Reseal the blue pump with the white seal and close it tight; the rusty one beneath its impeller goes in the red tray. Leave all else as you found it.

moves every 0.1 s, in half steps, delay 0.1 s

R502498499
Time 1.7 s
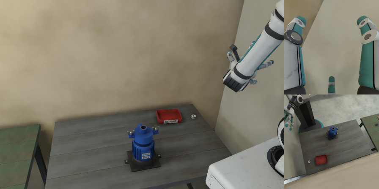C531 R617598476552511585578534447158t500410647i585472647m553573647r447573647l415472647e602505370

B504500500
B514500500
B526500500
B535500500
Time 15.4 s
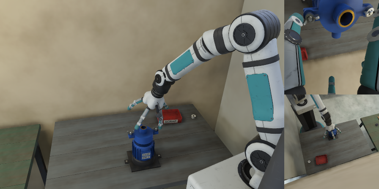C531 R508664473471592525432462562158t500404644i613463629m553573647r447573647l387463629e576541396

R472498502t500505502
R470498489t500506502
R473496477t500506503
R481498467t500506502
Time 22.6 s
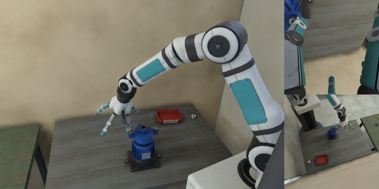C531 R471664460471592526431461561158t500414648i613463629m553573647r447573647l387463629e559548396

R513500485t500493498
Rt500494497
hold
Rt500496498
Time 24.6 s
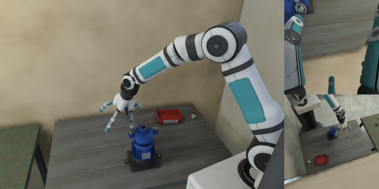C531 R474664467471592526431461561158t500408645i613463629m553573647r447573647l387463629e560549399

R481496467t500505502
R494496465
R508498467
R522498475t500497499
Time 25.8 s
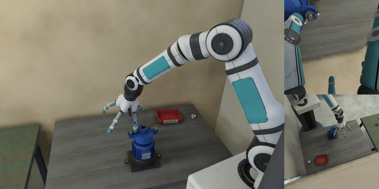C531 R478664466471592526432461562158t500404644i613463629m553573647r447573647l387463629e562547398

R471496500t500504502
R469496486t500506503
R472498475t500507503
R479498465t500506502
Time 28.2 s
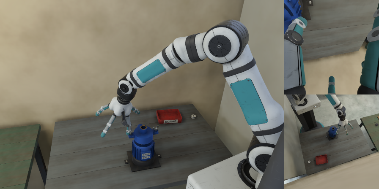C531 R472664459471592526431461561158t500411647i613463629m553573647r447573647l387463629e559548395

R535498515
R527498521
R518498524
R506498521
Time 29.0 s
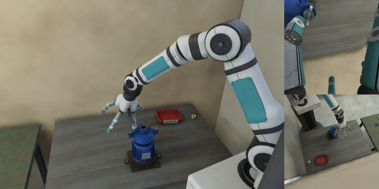C531 R477664466471592526431461561158t500410646i613463629m553573647r447573647l387463629e561548398

R483496501
R485496495
R488498492
R492498493
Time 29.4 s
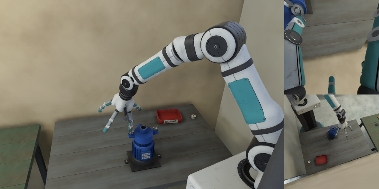C531 R472664466471592526431461561158t500410646i613463629m553573647r447573647l387463629e559549399

R493498494
hold
hold
R502496499
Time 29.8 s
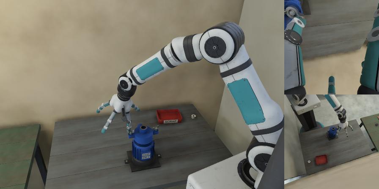C531 R471664465471592526431461561158t500410646i613463629m553573647r447573647l387463629e558550399

hold
hold
hold
R504486499
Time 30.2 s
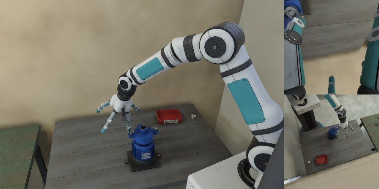C531 R471664465471592526431461561158t500410646i613463629m553573647r447573647l387463629e558550399

R506474500t500503500m499499500r501499500
R506462500498504499500t500506500m497496500r503496500
R507460496496506501500t500509500m495493500r505493500
R511474491492512500500t500510500m494492500r506492500
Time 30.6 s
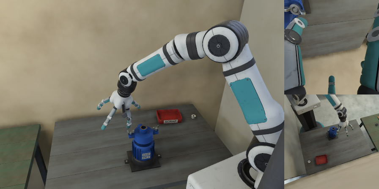C531 R472658465472592526432462563156t500414647i613463629m551570647r449570647l387463629e560548397

R516492488490520499500t500510500m494491500r506491500
R517502486488522498500t500508500m494491500r506491500
R517504486488522498500t500505500m494491500r506491500
R517504486488522498500t500505500m494491500r506491500
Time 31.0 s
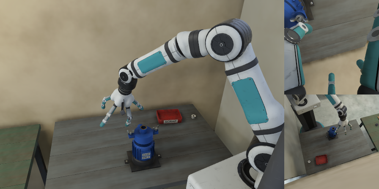C531 R474657463475594522441467574131t500426647i613463629m543559647r457559647l387463629e561547396

R517504486488520497500t500505500m493491500r507491500
R517504486488520497500t500507500m493491500r507491500
R517506486488522497500t500508500m493491500r507491500
R517504486490522497500t500508500m493491500r507491500
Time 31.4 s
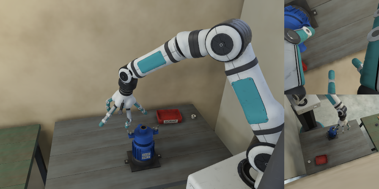C531 R477658460481596518453475585109t500433647i613463629m535549647r465549647l387463629e561547396

R517504486490522497500t500508500m493491500r507491500
R517504486490522497500t500508500m493491499r507491499
R519504487490522497500t500508500m493490495r507490495
R517504486490522497500t500509500m493490491r507490491
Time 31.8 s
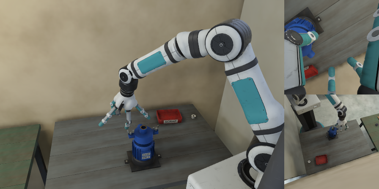C531 R481660457485598514468482593084t500443647i613463629m527538646r473538646l387463629e561547396

R517504486491522495500t500510500m494491489r506491489
R517506486491522495500t500511497m494492490r506492490
R517506486491520495500t500511494m494492494r506492494
R516506488491520495500t500511490m494492497r506492497
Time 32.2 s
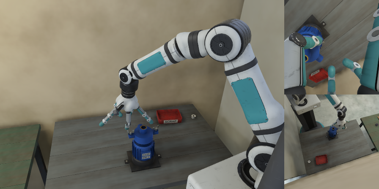C531 R484662454491599508485491598054t500458644i613463629m518525634r482525634l387463629e561547397

R516508488493520496500t500511489m494492499r506492499
R514508488493520494500t500510492m497495500r503495500
R515508486493520494500t500510496m498497500r502497500
R514508488493520496500t500508499
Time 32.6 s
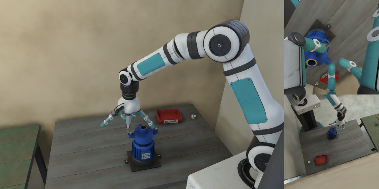C531 R487664452495600504497496600035t500469634i613463629m514518633r486518633l387463629e560548397

R516510488493520496500t500507500
R515508490495518494500t500501500
R513506491497514495500t500503500
R508502494499508498500t500502499
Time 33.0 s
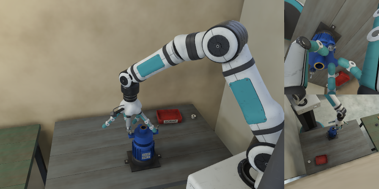C531 R489666449499600501511499599029t500476633i613463629m513518633r487518633l387463629e560548398

hold
R502498499
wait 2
R502506499500498500500
R502514501500496500500
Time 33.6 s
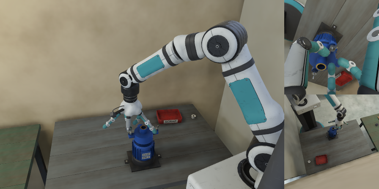C531 R490666449500600500513500599028t500478632i613463629m513518633r487518633l387463629e559549398

R500526500500494500500
R500532500499494502500
R501532498499494502500
R502526499t500501500m499498500r501498500
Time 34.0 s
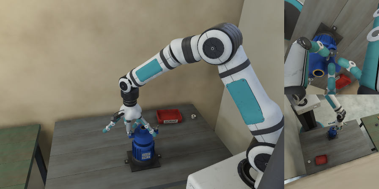C531 R489673449500600500509500600028t500478632i613463629m513518633r487518633l387463629e556551400

R502520499500500500500t500505500m497496500r503496500
R502516499m497496500r503496500
R502508499t500505500m497496500r503496500
Rt500505500m497496500r503496500
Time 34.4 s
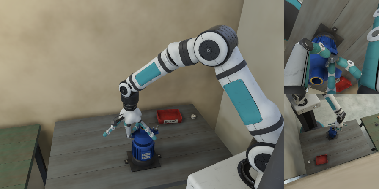C531 R489677449500600500509500600019t500483632i613463629m511514633r489514633l387463629e555552401

Rt500505500m497496500r503496500
Rt500505500m499499499r501499499
Rt500501499i499500501m499499498r501498498l501500501
Ri498501502l503501503
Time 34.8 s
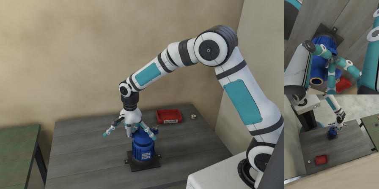C531 R489677449500600500509500600014t500487633i613463629m509513633r491513634l387463629e555553401

Ri497501503l504501503
hold
hold
R502496499500488500500r502499499l502501502
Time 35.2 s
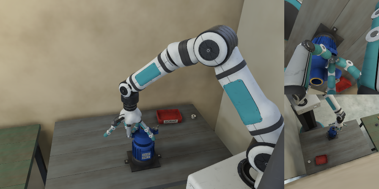C531 R489677449500600500509500600014t500486633i611464631m509512633r491512633l391465632e555553401

R502492499500476500500
R502482499500476500500
R502470499500482500500
R501456498500488500500
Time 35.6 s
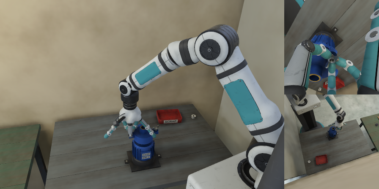C531 R489675449500600500495500600014t500486633i610464632m509512633r491513633l392465634e555552400

R497448497
R479456494498496499500
R458474486496496499500
R430490477494492500500
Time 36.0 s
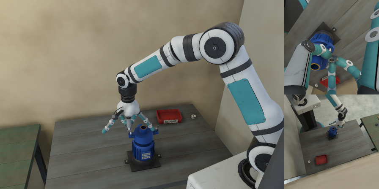C531 R486666448500600499489501599014t500486633i610464632m509512632r491513633l393465634e558550398

R409498471494490500500t500501499i499500501m499499500r500498499l501500500
R395506467492488500500
R394516464492486500500
R411540469492488500500
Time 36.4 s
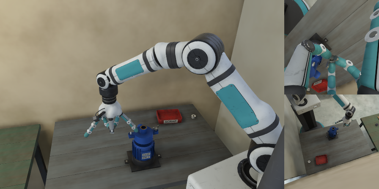C531 R463667441502600493480507598014t500485633i609464632m509512633r491512633l394466634e543562400

R432564476494492500500
R458592486
R479614492499498502500
R495626496499498502500
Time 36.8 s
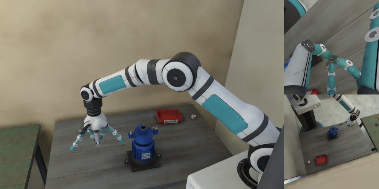C531 R452683437503599490477510597014t500485633i609464633m509512633r491512633l394466634e533573402

R501626498
R502620499
R502610499
R502590499
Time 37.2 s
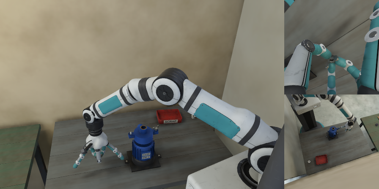C531 R451709437503599489476511596014t500485633i609464633m509512633r491512633l394466634e526588405

R504568499
R504544501
R502524501
R502508499
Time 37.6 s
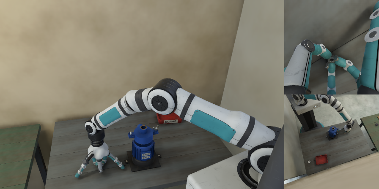C531 R452723437503599490476511596014t500485633i609464633m509512633r491512633l394466634e523599407

R502500499
hold
hold
Rt500501499r500499500
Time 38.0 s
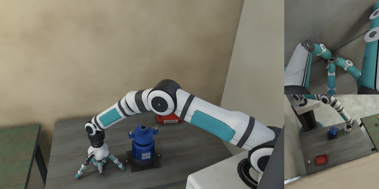C531 R451724437503599490476511596014t500485633i609464633m509512633r491512633l394466634e523600407

Rt500501500r501500500
Rt500499500m500501500r500501500
Rm501501500r499501500
Rt500498500m501502500r499502500
Rm502502500r498502500
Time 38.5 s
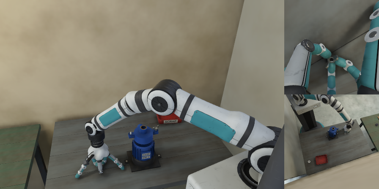C531 R451724437503599490476511596015t500484633i609464633m509512633r491513633l394466634e523600407

Rt500495499m504505500r496505500
Ri502500498m505506500r496506500l497499498
Rt500496500i503499497m504506501r496506501l495498497
Rm503505501l495498496
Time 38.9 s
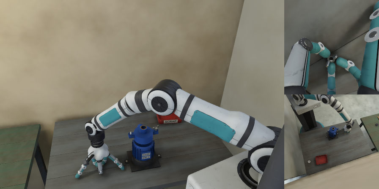C531 R451724437503599490476511596024t500480632i609464632m512516632r488516632l393465634e523600407

Ri504499496r498503501l497499497
hold
R502494499m500501501l498500499
R502482499r500501501
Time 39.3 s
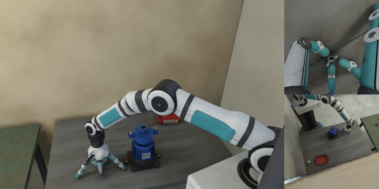C531 R451724437503599490476510596030t500478633i610464632m514519632r486519632l389464630e523599407

R502462499m499499500r501499500
R502438501m499498500r502498500
R502414501m499497500r502497500
R502390499m499498500
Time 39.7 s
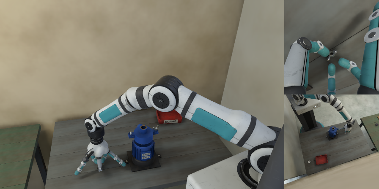C531 R451717437502599490476510596030t500478633i609465632m514519633r486519633l387464629e524594406

R502370499
R502360499
R512364502
R525372506500496500500
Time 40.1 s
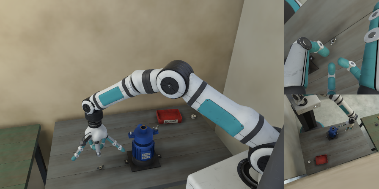C531 R451691437502599490476510597027t500478633i609465632m513517633r487517633l387464629e530579403

R548392512502492501500
R573420520502488501500
R600450528504484501500
R621476534504480501500
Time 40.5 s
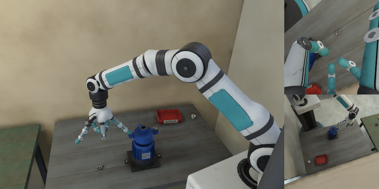C531 R463667440502600492469509595027t500478633i609465632m513517633r487517633l387464629e545559400

R633492537506480502500
R637500537506478502500
R637500537506478502500
R633500536506478502500
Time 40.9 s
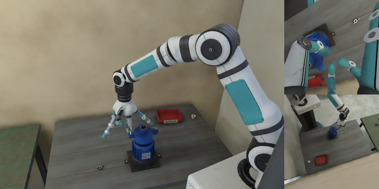C531 R488666447501600495457505590027t500478633i609465632m513517633r487517633l387464629e558550399

R620500532504482501500
R601500526504484499500
R575500520504488499500
R548500512502492499500
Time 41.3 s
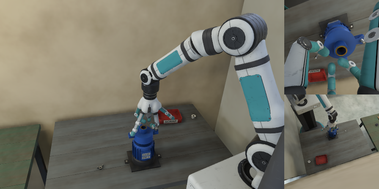C531 R513666454499600498444501583027t500478633i609465632m513517633r487517633l387464629e571543397

R527500506
hold
hold
hold
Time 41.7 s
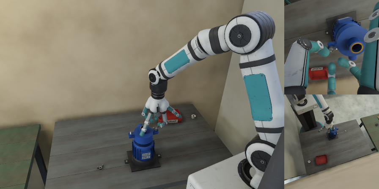C531 R519667456500600499441500581027t500478633i609465632m513517633r487517633l387464629e574542397

R502504499502498501500
R502514501
R502524501500496500500
R502530501
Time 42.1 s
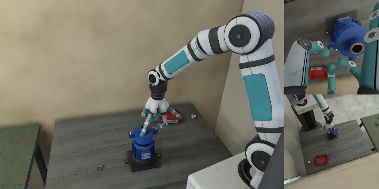C531 R519668456500600500440500580027t500478633i609465632m513517633r487517633l387464629e573542397

R502530499
R505528497t500502500m499498500r501498500
R502520499t500505500m497496500r503496500
R502516499t500505500m497496500r503496500
